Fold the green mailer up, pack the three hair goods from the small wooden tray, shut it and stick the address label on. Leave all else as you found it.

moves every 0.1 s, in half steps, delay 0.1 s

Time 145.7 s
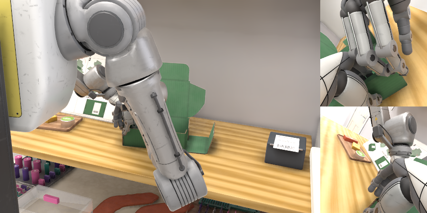C518 R469612537481596522449471581032t515527634i525575636m507575635r489575631e514601428 L474624558506600499401506515004t517460633i525441633m507439634r489439631e379531537

Lt499475489i496521489m500505497r500503499
R499520498 Lt499476490
R512496497t499496500i500504500m500504501r499506503e508496509 Lt500473488i496522488m499506497r500504499
R530462494t499493500i500507500m500507501r499511503e528486519 Lt499478491i496520489m499504498r500503499
R559448494494498501500t498490500i500510500m500510500r499510501e555472517 Lt499475489i496522488m499505498r500504499
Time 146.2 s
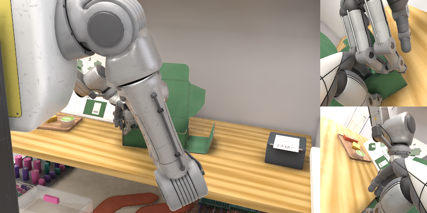C518 R471611537481596521449472581036t514525634i525576636m507577635r488579633e514600428 L474624558506600499401506515004t517460633i525441633m507440634r488439631e379531537

R585454494497494497500t498489500i500511500m500511500r500510498e578460508 Lt500471486i496524486m500507497r500505498
R597474502499484492500t498489500i500511500m500511500r501509498e589448514 L497498497t501467483i495526484m500508496
R596484515499476487500t499491500i500509500m500509500r501508498e591438528 Lt501466483
R590490526499470483500e584432542 Lt501465483i496528484m499509496
R584492529498468481500e571432548 Lt500472489i497525487m499506498r501503499
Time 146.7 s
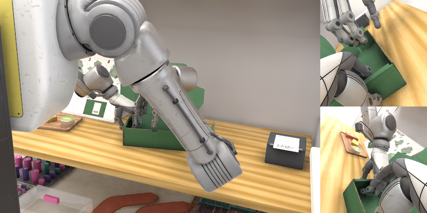C518 R493603538485597517437477575067t512510635i525592636m507592636r489593632e533590431 L474624558505600499401505515003t517460633i524441633m507440634r488440631e378530537

R580492529498466481500e558436549 Lt499477491i497523488m500505498
R580490529501466482500 Lt499475490
R580490529501468482500 Lt500472488i497524487m500506498
R582492528500468480500 Lt499475490i498522488m499504498r500502499
R575504526500470480500 Lt499475490
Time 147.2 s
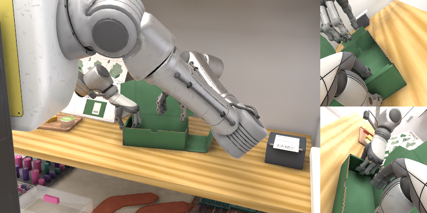C518 R515601546496599514416489552069t512508634i525593636m507594636r489595631e548574443 L474623558505600499401505514004t517461633i524442633m507441634r489440631e378530537

R567522523500472485500 Lt499474489i497523487m500505498
R543524514500482489500 Lt500472488i497524486
R518510505 Lt500470486i497525485m500506497r500503499
Lt499472488i497524486r500502499
Lt500470487i496525486
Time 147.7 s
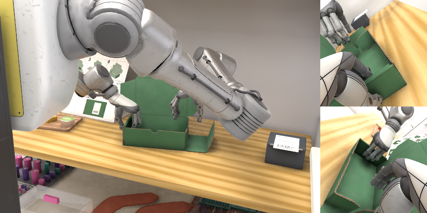C518 R528605551503599514407498538069t512508634i525593636m507594636r489595631e551566451 L474623558505600499401505514004t517461633i524442633m507441634r489440631e378530537

Lt499476491i497522488m499504499
Lt499475491r500502500
R497510499 Lt499474489i496523487m500504498
R497544499 Lt500469487i497525486m500506497
R497578499 Lt500468485i496526485r500504499
R497594499 Lt500470486i496525485
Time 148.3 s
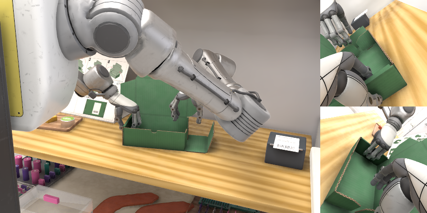C518 R528608551504599514407498538069t512508634i525593636m507594636r489595631e550567451 L474623558505600499401505514004t517461634i524442633m507441635r489440631e378530537

R497586499 Lt501466484i496527484m499507497r500505498
R497560497 Lt501464481i496528482m499508496
R499534498 Lt501464482
R497520499 Lt501464482
R498520496t500498500 Lt501464482i496528483
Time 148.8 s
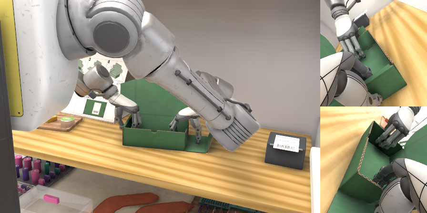C518 R528627551503599514407498538069t512508634i525593636m507594636r489595631e545573451 L474623558505600499401505515003t517461633i524442633m506441634r489441631e378530537

Rt500504500i500498500m500498500 Lt501464482
R499520498t500509500i500495500m500497500 Lt501464482
Rt500512499i500494500m500496499 Lt501464482
Rt500510499m500498499 Lt501464482
Rt500507500i500497501m500501500 Lt500475490i497519490m500505498r500503499
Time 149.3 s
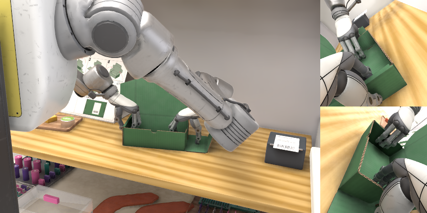C518 R528627551504599514407498538068t512508634i525593635m507591635r489595631e545573451 L473623558506600499401506515003t517461633i524442633m506441634r489441631e378530537

Rt500505500 L500494500t500494498i499505498m500501499r500501500
Rt500504500i499498500 L499490498t500501500i500499500m500499500r500499500
Rt500503500m500501500
Ri500499500m500501500 L498494501i500499500m500499500r500499500
Rt500502500 Lt500500499m500499500r500499500
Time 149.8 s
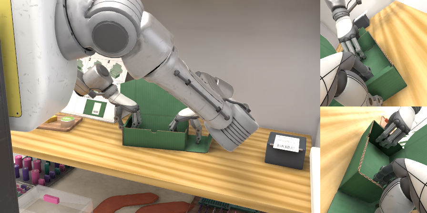C518 R528627551503599514407498538069t512508634i525593635m507592635r489595631e545573451 L473622558506600499401506514008t516463634i524440634m507439635r489439631e378530537

Ri500500501 L501498502499496503500t500503500i500497500m500496500r500496500
Rm500501500 L503494501501484506500t499507500i500490500m500491500r500490500
L504490500500474509500t498510501i500485501m500488501r500487500
L506490499498468512500t498511500i500485501m500487500r500486500
L507492501498468512500t498511500i500487501m500488500r500488500
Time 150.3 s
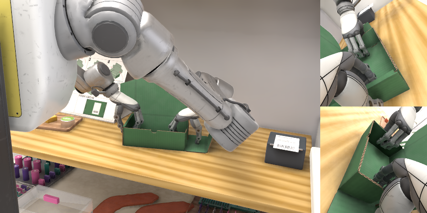C518 R528627551503599514407497538069t512508633i525593635m507593635r489595631e545573451 L474621558501600499400501502027t515471634i524428635m507429635r489428631e380525538

L507492501500468511500t498511500i500488501m500488500r500488500
L503480501501470508500t498511500i500488500m500488500r500489500
L498446494503476497500t498511500i500488500m500489500r500489500
Rt500501500 L489420494505480487500t498511500i500489500m500489500r500489500
L478426494504474485500t499509500i500492500m500492500r500491500
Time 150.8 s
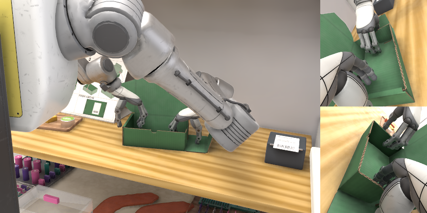C518 R528627551503599514407497538069t512508633i525593635m507593635r489595631e545573451 L475613558498600500403498476062t512488634i524409635m507410635r489410632e388509537

L471446499502468488500i500497500
Rt500502501 L468464503496464491500m500498500
L467474505495464493500
L466482506491464493500
L464486507489466494500
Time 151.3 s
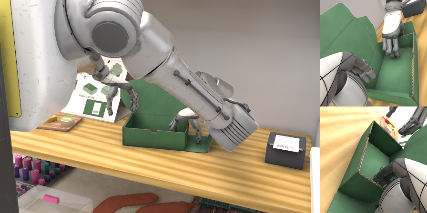C518 R527627551503599514407497538069t512508634i525593635m507593635r489595631e545573451 L468602558507600500414506449075t511495634i524403635m507404635r489403632e381493538

L465490509487466495500
L465492509487466495500
L465494509485466496500e465500504
L463494510484466494500e457508506
L463494510484466494500e454508505
